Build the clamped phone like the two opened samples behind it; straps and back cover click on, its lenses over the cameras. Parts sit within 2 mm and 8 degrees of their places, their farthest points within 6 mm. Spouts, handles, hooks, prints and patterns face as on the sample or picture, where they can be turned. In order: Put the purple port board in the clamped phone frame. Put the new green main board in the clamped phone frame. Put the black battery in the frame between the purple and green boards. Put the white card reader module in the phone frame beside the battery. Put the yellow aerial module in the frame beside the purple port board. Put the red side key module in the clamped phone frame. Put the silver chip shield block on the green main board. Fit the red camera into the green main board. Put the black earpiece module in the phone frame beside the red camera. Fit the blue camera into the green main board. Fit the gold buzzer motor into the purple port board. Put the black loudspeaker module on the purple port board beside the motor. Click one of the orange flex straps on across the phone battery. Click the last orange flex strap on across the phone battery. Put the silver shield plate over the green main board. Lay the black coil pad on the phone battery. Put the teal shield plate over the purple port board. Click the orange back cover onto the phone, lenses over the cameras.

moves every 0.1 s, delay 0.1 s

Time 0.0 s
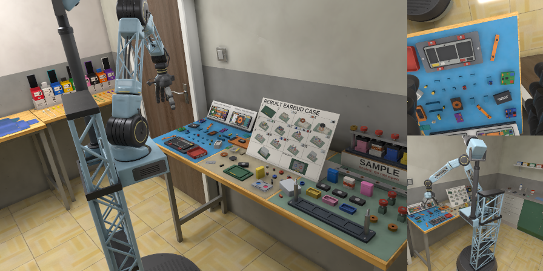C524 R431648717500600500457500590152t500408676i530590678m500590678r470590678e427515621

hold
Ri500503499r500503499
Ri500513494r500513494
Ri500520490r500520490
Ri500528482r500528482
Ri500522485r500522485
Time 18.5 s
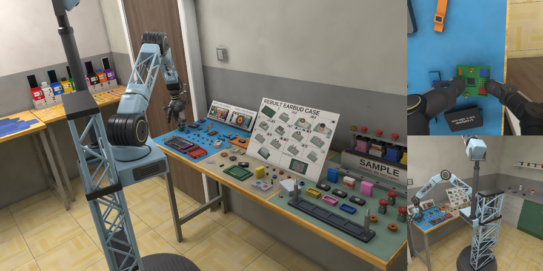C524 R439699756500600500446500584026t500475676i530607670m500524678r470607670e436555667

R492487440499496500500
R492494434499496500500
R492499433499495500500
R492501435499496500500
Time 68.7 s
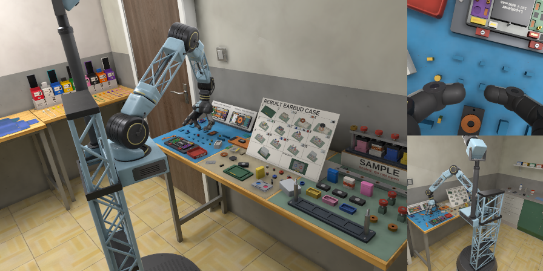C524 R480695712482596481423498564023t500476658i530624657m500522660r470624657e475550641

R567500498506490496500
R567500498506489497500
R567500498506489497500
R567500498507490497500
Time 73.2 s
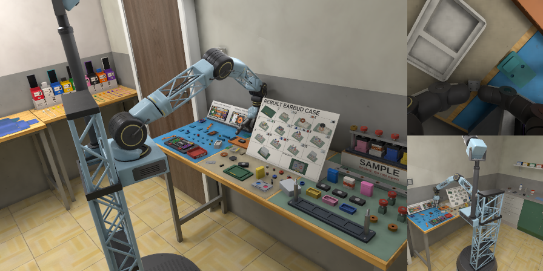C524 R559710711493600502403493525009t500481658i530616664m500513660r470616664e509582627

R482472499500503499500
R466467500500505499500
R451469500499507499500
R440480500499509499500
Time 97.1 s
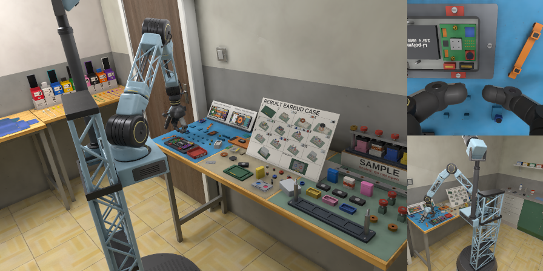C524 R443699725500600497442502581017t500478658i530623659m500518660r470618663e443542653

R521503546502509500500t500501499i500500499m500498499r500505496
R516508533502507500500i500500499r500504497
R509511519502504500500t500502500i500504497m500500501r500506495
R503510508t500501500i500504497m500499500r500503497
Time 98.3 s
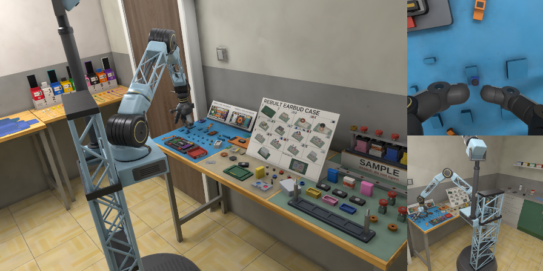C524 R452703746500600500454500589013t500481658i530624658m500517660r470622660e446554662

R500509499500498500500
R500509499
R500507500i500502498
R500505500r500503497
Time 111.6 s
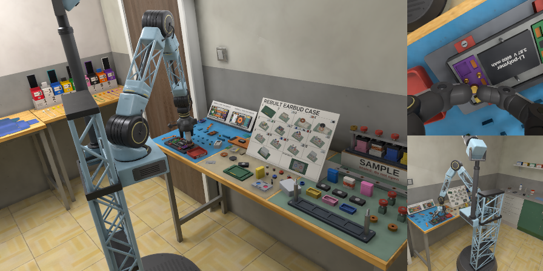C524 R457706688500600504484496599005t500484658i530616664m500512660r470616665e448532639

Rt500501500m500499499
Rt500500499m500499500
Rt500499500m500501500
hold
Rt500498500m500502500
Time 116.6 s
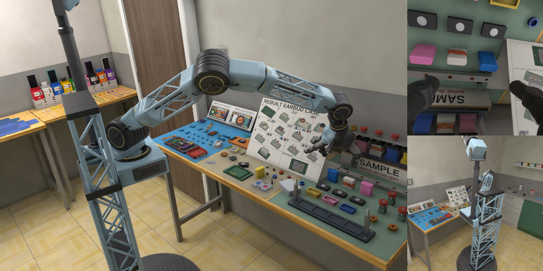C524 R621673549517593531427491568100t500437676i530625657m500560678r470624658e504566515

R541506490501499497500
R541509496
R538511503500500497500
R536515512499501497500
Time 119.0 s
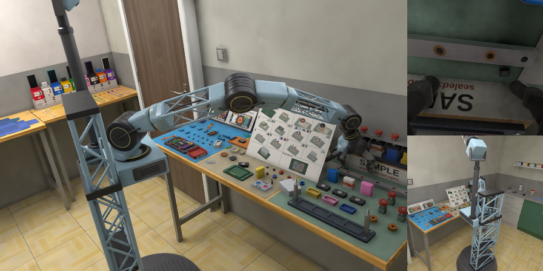C524 R651700577528593523433502574100t500437676i530625657m500560678r470623658e526592542

R498511505
R499510503
R499509502
R500506500
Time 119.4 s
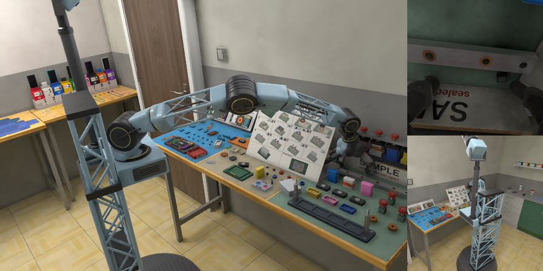C524 R650704578527594523432501573100t500437676i530625657m500560678r470623658e527594543

R500503499
R501501498
R502501497
R504501495
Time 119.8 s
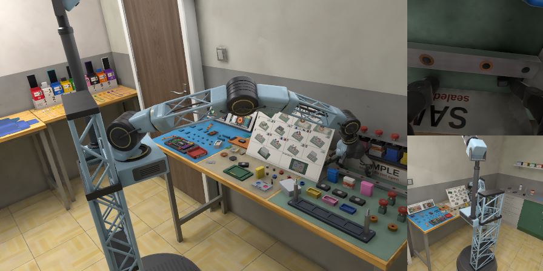C524 R650706578527594523432501573100t500437676i530625657m500561678r470623658e527596543

R505500494t500502500m500498500
R505500494t500503500i500499500m500496500r500500499
R505500495i500497502r500499501
R504500495i500497503r500498502
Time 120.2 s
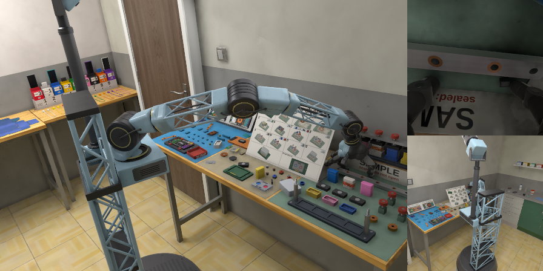C524 R652706576526594523432501573099t500438676i530624658m500561678r470623658e527598543

R504500495t500502500i500495505m500498500r500499501
R503500495i500494505
R503500496t500502500i500497503m500498500r500499501
R502500497t500502500m500498500
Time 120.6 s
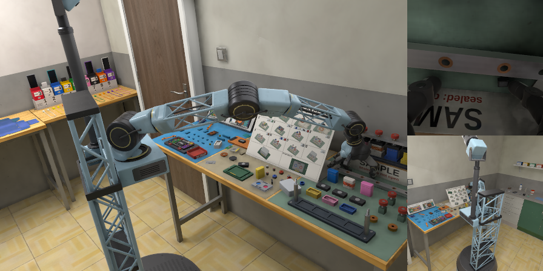C524 R653706574527594523432501573095t500440676i530619662m500558678r470621661e528600543

R502500498i500499501m500497500
R501499499t500502500i500499500
R500497501i500501499
R498495503500500501500t500502500i500501499m500497500
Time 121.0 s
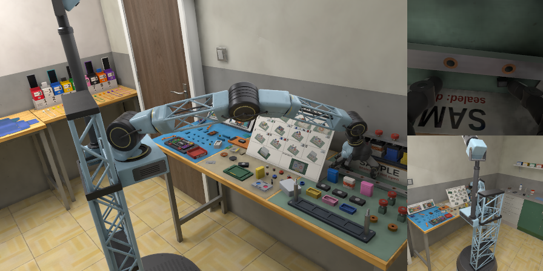C524 R654706573527594523432501573092t500442676i530617664m500557678r470620661e528601543

R497494505500499502500t500502500i500498501
R496495506500499503500t500499500i500506494r500505496
R497497505500499503500t500502500i500507494m500496500
R497498505500499504500t500506500m500492500
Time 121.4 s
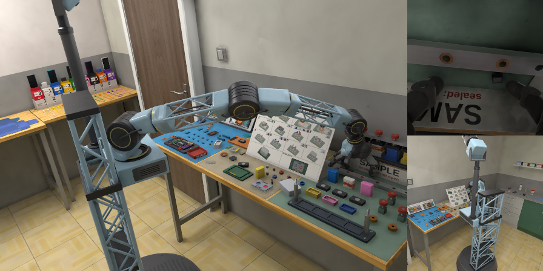C524 R653704575524594524431500573088t500443676i530617663m500555678r470620661e528600544

R496499505500499504500t500509499m500489496
R496499505500499503500t500512494m500488491
R496500505500499503500t500512489m500489486
R497500504500499503500t500512485m500490486
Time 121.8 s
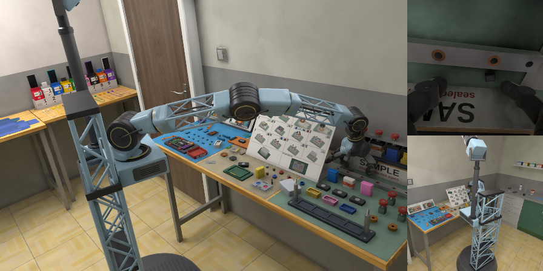C524 R651704577520595524431496572069t500451675i530625657m500543674r470622659e529602546

R498501505500499503500t500511487m500490491
R497501504500499503500t500509491m500491496
R497502504m500496498
R498502503500500502500t500503498m500495499
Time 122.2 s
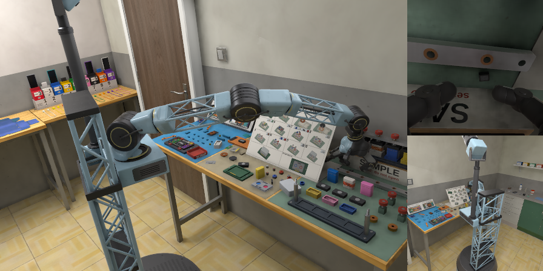C524 R650704578515596524430493571042t500465660i530625657m500531661r470622659e530604548

R497501503500499502500t500503500m500494499
R497501503500499502500t500505501m500491500
R498502504500499502500t500507501m500495500
R499502503t500506501m500496501
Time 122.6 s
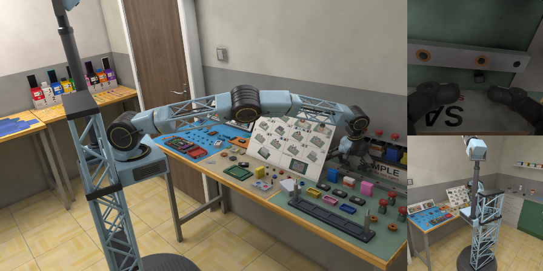C524 R649705580512596524429492570031t500470657i530625657m500524660r470622659e530605549

R499502503500500502500t500503500m500497500
Rt500503500
Rt500503500
Rt500504500
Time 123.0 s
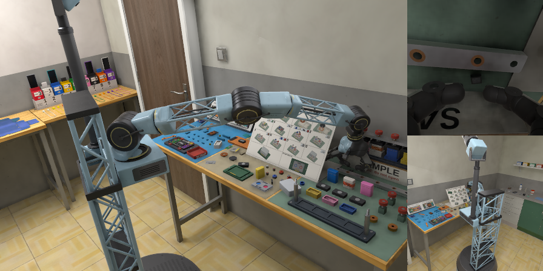C524 R648705581510596524429490570022t500475658i530625657m500520660r470622659e531608551

Rt500500499i500499501m500498499r500502498
Rt500500499i500495504m500497499r500499500
R499502500500499500500i500500501m500500501r500502498
R499506500t500501500i500498502m500499500r500502498
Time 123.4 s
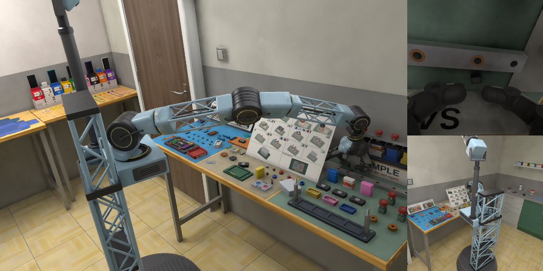C524 R648705581510597524429490570017t500477657i530622659m500517659r470620661e531608551

R499509501500499501500i500503498m500501501r500505495
R499509501501499501500t500502501m500501500
R499508501r500503497
R499506500r500503497
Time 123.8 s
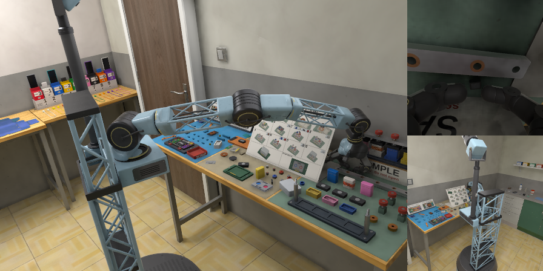C524 R648709581509596525428489569017t500478658i530625657m500518660r470619662e531610551

R500504500t500501500r500503497
Rr500503497
R500501500t500502500m500498500r500507494
R500500500t500505500m500495500
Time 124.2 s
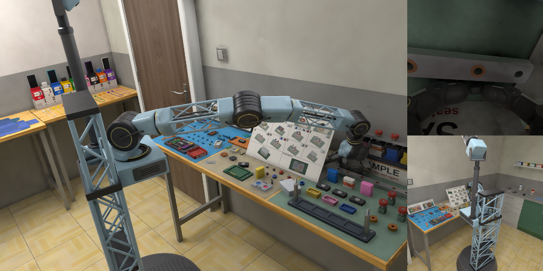C524 R648710581509596525428489569017t500479658i530625657m500519660r470617664e531612551

hold
Rt500505500m500495500
Rt500504500m500495500
Rt500500499i500499501m500498499r500499500
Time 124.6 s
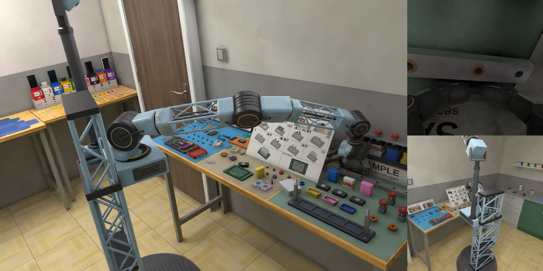C524 R648710581509596525428489569009t500483658i530625657m500515661r470624657e531612551

Ri500497502r500497502
Ri500496503r500497503
Ri500497503r500499501
Ri500495504
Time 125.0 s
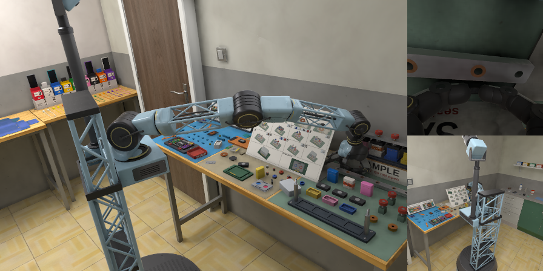C524 R648710581509596525428489569009t500482658i530622659m500514660r470618662e531612551

hold
hold
R500496499i500497502
R501491497
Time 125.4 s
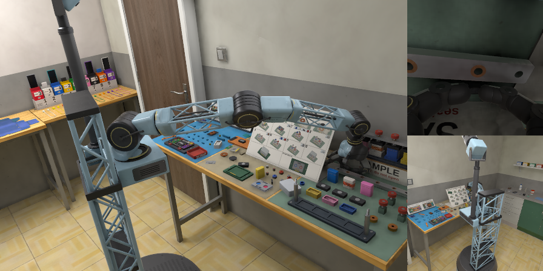C524 R648710581509596525428489569009t500482658i530617663m500514660r470619662e531612551

R502485493501500499500
R504483489501499498500
R505482484502499497500
R506483481502500496500
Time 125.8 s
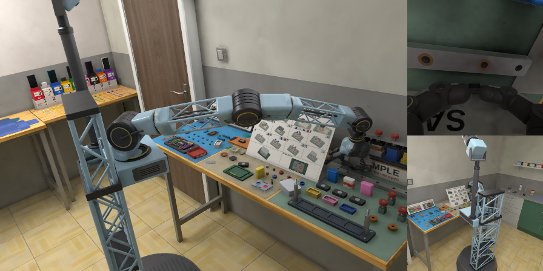C524 R649705578510596526428489568009t500482658i530615664m500514660r470619662e531609549

R507482476503501495500
R507481474503501495500m500497499
R508481471504501495500
R507479470504501495500
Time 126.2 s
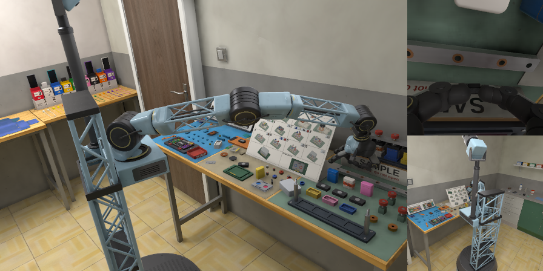C524 R652697568517594530428491568009t500482658i530615664m500514660r470619662e529605542

R504477467504501495500
R501474468504502495500
R496473468504502496500
R491474469504502497500
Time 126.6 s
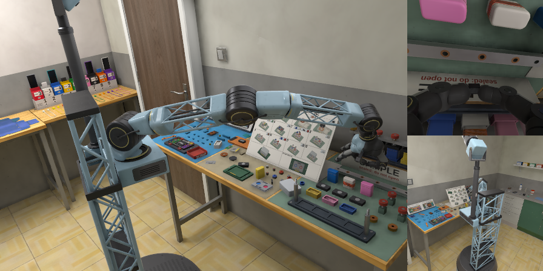C524 R654688556524591534429492570009t500482658i530615664m500514660r470619662e525601532

R483474471503501498500
R477476475503501498500
R470480482502501499500
R465484489502502500500
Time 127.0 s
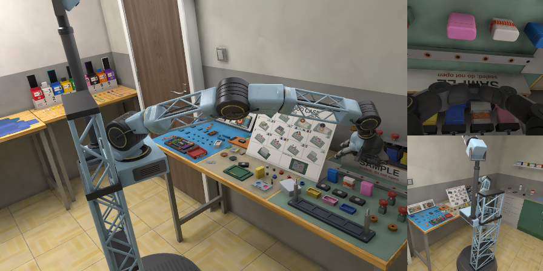C524 R649679546527589537429492570009t500482658i530615664m500514660r470619662e518589520

R461488497501502501500
R459490502500502501500
R456493508500502502500
R452494513500503502500
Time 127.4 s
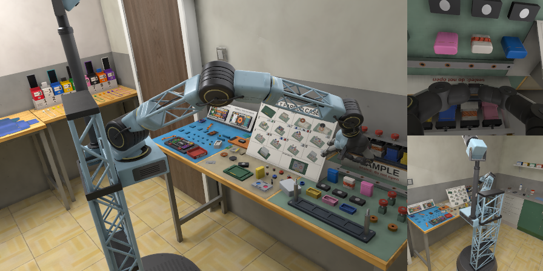C524 R632674543529588537432491573009t500482658i530615664m500514660r470619662e506572511

R445496520499504502500
R440497525499505502500
R438499531499505503500
R439501534499506504500
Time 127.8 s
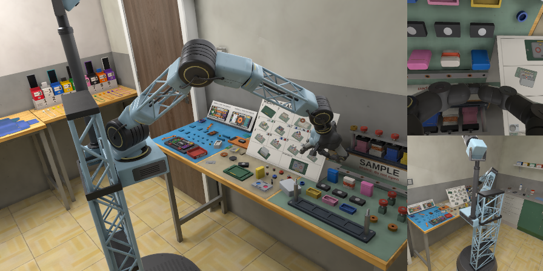C524 R609672551529589534437491577009t500482658i530615664m500514660r470620662e492554511

R441503537499506504500
R442504539498506503500
R443506539498506503500
R443506540498506503500
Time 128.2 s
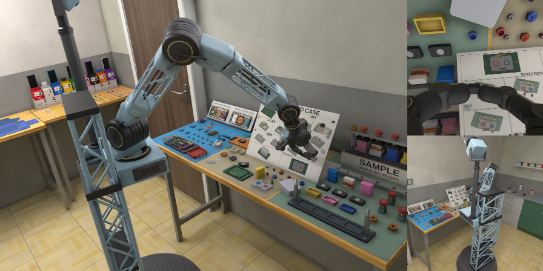C524 R585674565529591530445491583009t500482658i530615664m500514660r470620662e481537520

R444507541499506504500
R444507541499506504500
R445508542498506504500
R446508541498506503500
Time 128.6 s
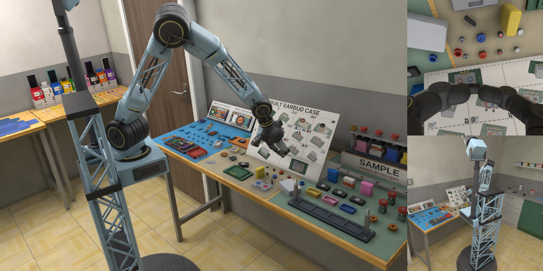C524 R563677581528592525453490588009t500482658i530615664m500514660r470620662e474526534

R452508538498505503500
R457508533499505503500
R462508530499505503500
R466508527499504502500
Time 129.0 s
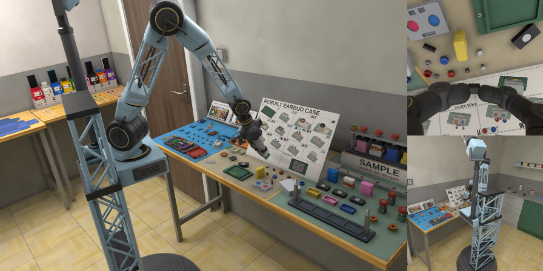C524 R543680596527594521460491591009t500482658i530615664m500514660r470620662e469518552

R469507525499504502500
R471508523499504502500
R472508523499504502500
R473509523499503502500
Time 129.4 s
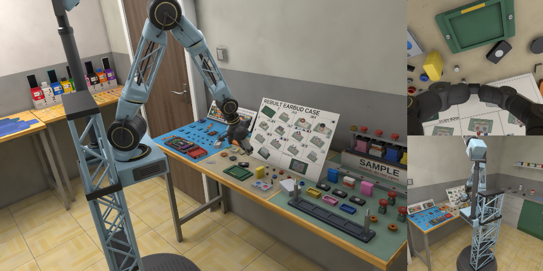C524 R531683606526595519466491594009t500482658i530615664m500514660r470620662e465516566

R474509521499503502500
R474509520500504502500
R474510521500504501500
R474512521499503501500
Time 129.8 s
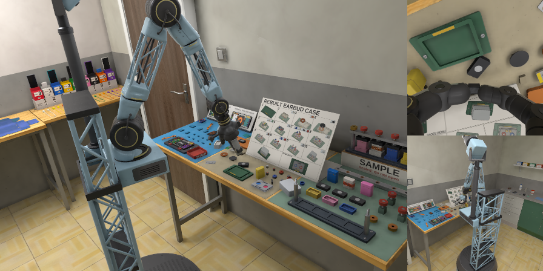C524 R520687614525595517471491595009t500482658i530615664m500514660r470620662e463515578

R475514521499503502500
R475515521499504502500
R473521522499504502500e506510533
R473526523499504501500e512514534
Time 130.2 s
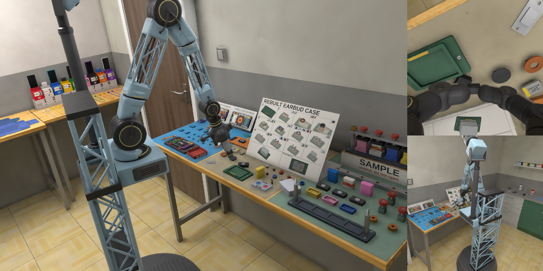C524 R510693622524596514477491597009t500482658i530615664m500514660r470620662e462516591

R476531519500503501500e519519533
R482531514500502501500e522521529
R490526508e523520518
R495521504e522517511
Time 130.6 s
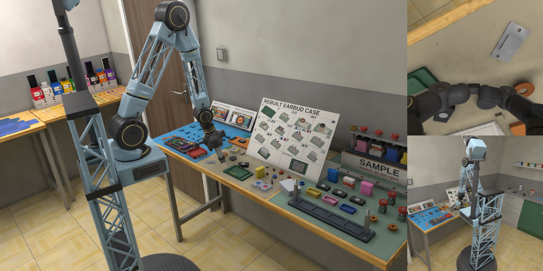C524 R501704629523596513480492598009t500482658i530615664m500514660r470620662e468523604

R498515501
R499509501
R500505500
hold
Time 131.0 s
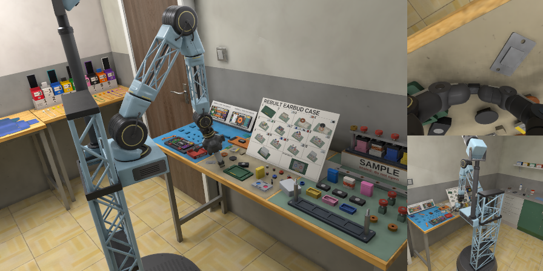C524 R500710630523596513480491598009t500482658i530615664m500514660r470620662e475529608

R500501500500501500500
hold
hold
hold
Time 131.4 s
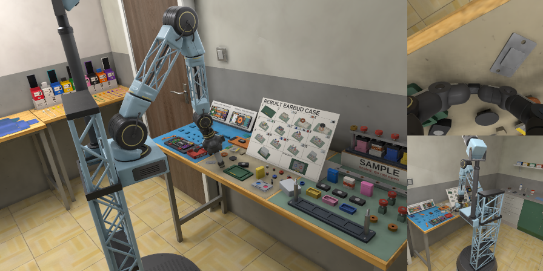C524 R500711630523596513481491598009t500482658i530615664m500514660r470620662e475529608

Rt500501500m500498499
Rm500499500
Rt500499500m500501500
hold
Rt500498500m500502500
Rt500497500i500502499m500504500r500501499
Ri500505496m500504500r500503497
Rt500499500i500507495r500504496
Ri500506495
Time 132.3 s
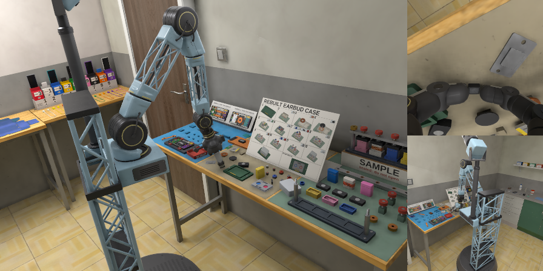C524 R500711630523596513481491598013t500480658i530617664m500516660r470619662e475529608

Ri500505496
R500499500r500503497
R500496500i500503497
R500491499500501500500i500502498r500503497
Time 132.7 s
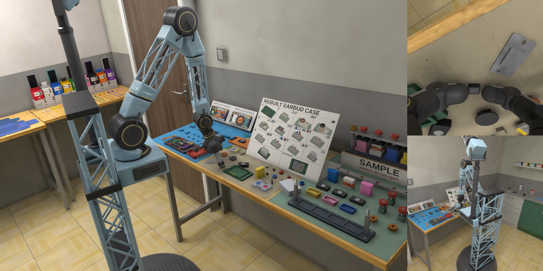C524 R500711630523596513481491598016t500479658i530623659m500518660r470619662e475529608

R500481500500505501500r500503497
R500474500500509502500m500499500r500508493
R501476501499513502500t500501500i500503497
R500484500499516503500r500508493
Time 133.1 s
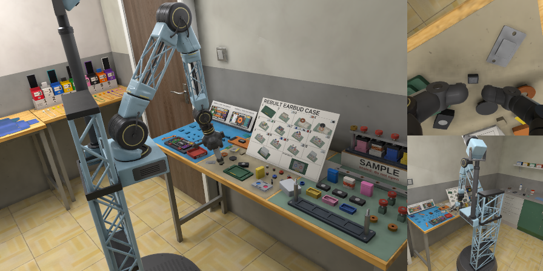C524 R500704630523597512488491599016t500479658i530623659m500518660r470617664e468524607

R500489501499518503500
R501492500500521503500r500505496
R501495501500524504500
R501499501500528505500r500503497
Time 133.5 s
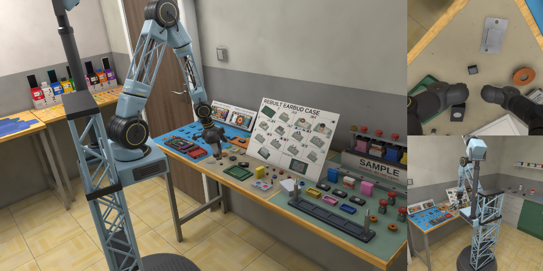C524 R500698630521598506512491599014t500480658i530622659m500518660r470622660e456520613

R501501500500531505500
R501500500501533504500
R501500499502534504500
R501500500503534504500
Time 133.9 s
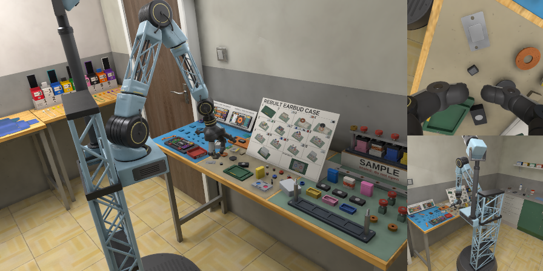C524 R501698630515599499552492585014t500480658i530622659m500517660r470625657e448522624

R501501499504534504500
R500501499504534504500
R500503499504532503500
R500507500504528503500
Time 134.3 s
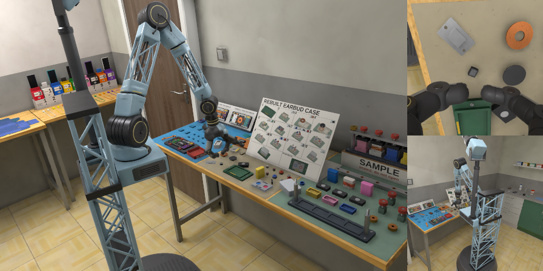C524 R501698630509600499586493550014t500480658i530622659m500517660r470625657e445525630

R501514500503521502500
R501517499502514501500
R499515499
R499509500
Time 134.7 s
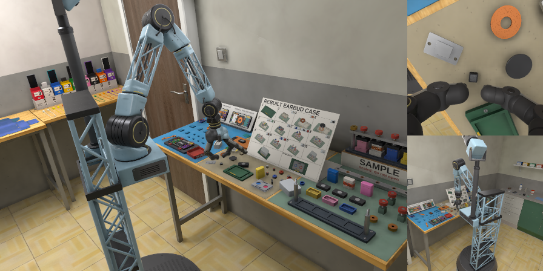C524 R501703630506600501598494520014t500480658i530622659m500517660r470625657e450528633

hold
hold
hold
hold
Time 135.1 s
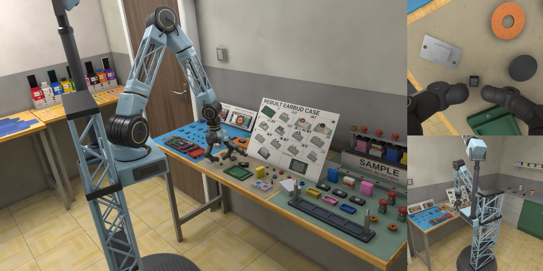C524 R501705630506600501598494519014t500480658i530622659m500517660r470625657e453530633

R500504499500501500500
R500508500500502500500
R500510500
R500509500500501500500
